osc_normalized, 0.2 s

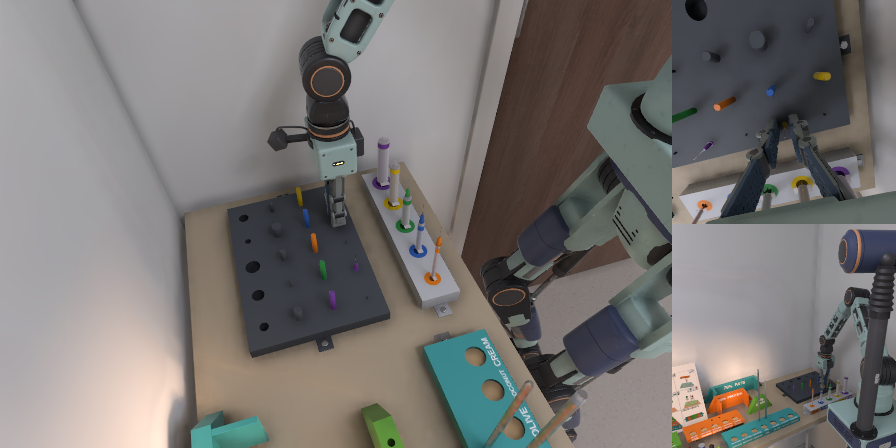R 525 -88 23, 1 0 -100, 18 -98 0, 18. Base. Camera 538 466 608, -1 -67 -75, -99 9 -6

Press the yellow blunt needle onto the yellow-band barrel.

[0.000, -0.005, -0.002, 0.000, 0.000, 0.000, 1.00, 0.000, 0.000, 0.000]
